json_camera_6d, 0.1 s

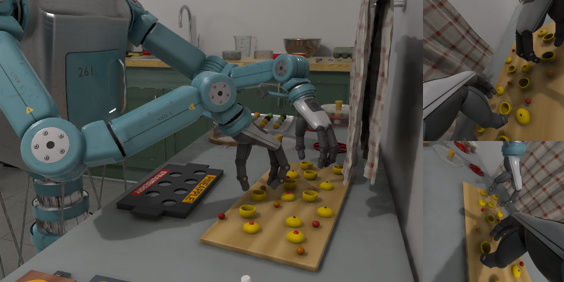R 97 85 787, 1 96 27, 94 -10 32, 43, tips 15 18 124, 21 76 126, 4 76 125. L 232 39 890, 1 96 27, -50 -23 84, 51, tips 16 -14 124, 21 -80 126, 4 -80 125. Base. Camera 346, -1 -96 -27
{"right": {"position": [0.097, 0.085, 0.787], "rotation": [-0.337, -0.253, 0.907, 0.942, -0.096, 0.323], "gripper": 0.043, "thumb": [0.015, 0.018, 0.124], "index": [0.021, 0.076, 0.126], "middle": [0.004, 0.076, 0.125]}, "left": {"position": [0.232, 0.039, 0.890], "rotation": [-0.868, 0.143, -0.476, -0.497, -0.229, 0.837], "gripper": 0.051, "thumb": [0.016, -0.014, 0.124], "index": [0.021, -0.080, 0.126], "middle": [0.004, -0.080, 0.125]}, "base": [0.000, 0.000, 0.000]}

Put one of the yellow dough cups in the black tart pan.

{"right": {"position": [0.097, 0.099, 0.791], "rotation": [-0.336, -0.253, 0.907, 0.942, -0.097, 0.322], "gripper": 0.035, "thumb": [0.015, 0.022, 0.124], "index": [0.021, 0.070, 0.126], "middle": [0.004, 0.071, 0.125]}, "left": {"position": [0.231, 0.040, 0.891], "rotation": [-0.867, 0.142, -0.477, -0.498, -0.230, 0.836], "gripper": 0.050, "thumb": [0.016, -0.015, 0.124], "index": [0.021, -0.080, 0.126], "middle": [0.004, -0.080, 0.125]}, "base": [0.000, 0.000, 0.000]}
